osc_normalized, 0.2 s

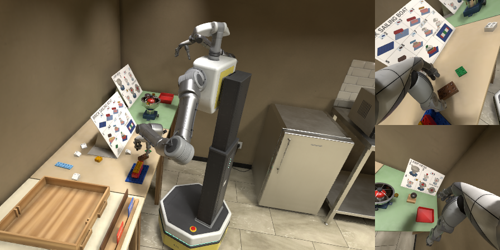R 505 -457 472, 0 0 -100, 100 0 0, 104, tips 9 -10 133, 25 112 135, 7 113 135, -11 113 131. L 287 317 61, 0 0 -100, -98 18 0, 67, tips 12 -10 134, 25 -93 136, 7 -93 135, -11 -43 71. Base. Camera -468 1309 951, 38 -79 -48, -87 -49 11

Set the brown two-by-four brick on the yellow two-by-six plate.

[0.000, 0.000, 0.000, 0.000, 0.000, 0.000, -1.00, 0.000, 0.000, 0.000, 0.000, 0.000, 0.000, 0.000, 0.000, 0.000, 0.000, 0.000, 0.000, -0.005, -0.019, -0.122, 0.000, 0.000, 0.000, 0.01, 0.007, -0.044, 0.000, 0.000, 0.042, 0.000, 0.000, 0.041, 0.000, 0.000, 0.000, 0.000, 0.000, 0.000, 0.000]
